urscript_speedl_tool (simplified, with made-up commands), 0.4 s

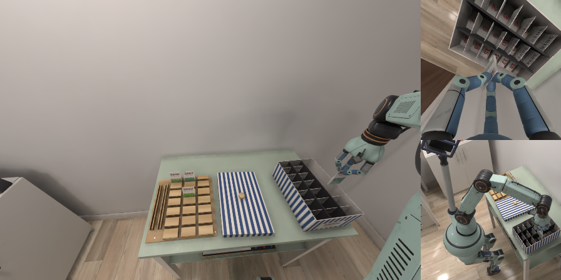R 517 434 342, 1 100 -1, -12 1 99, 0, tips 0 -9 146, 5 4 146, -6 4 146. Base. Camera 622, 0 64 77, 100 0 0

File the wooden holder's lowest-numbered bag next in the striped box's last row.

speedl(in_tool([0.001, 0.003, 0.032, -0.01, 0.05, -0.06]), a=5)
rq_move(255)
set_thumb([0.000, 0.000, 0.000])
set_index([0.000, 0.000, 0.000])
set_middle([0.000, 0.000, 0.000])
set_base([0.000, 0.000, 0.000])
